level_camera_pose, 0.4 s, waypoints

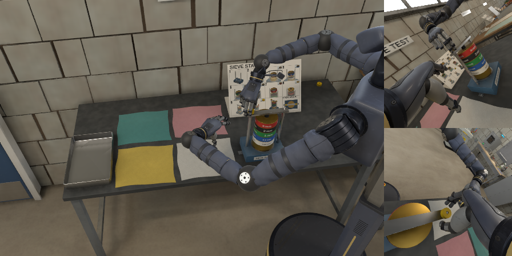R 243 1036 1197, 0 100 -1, -52 -1 -85, 47, tips 15 16 124, 24 78 125, 7 78 126, -10 40 66, -22 39 59. L 102 1101 1120, 38 82 43, -54 57 -61, 96, tips 15 12 123, 21 -106 124, 4 -106 125, -13 -107 122, -28 -104 102. Base. Camera 1324, -2 69 72, 100 3 0
R561759549500600499448499415047t500500500i500500500m500500500r500500500l500500500 L526775530538582543446557439096t500500500i500500500m500500500r500500500l500500500 B500500500

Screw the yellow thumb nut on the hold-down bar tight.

R561759549500600499495499400047t501500501i500501500 L525775530
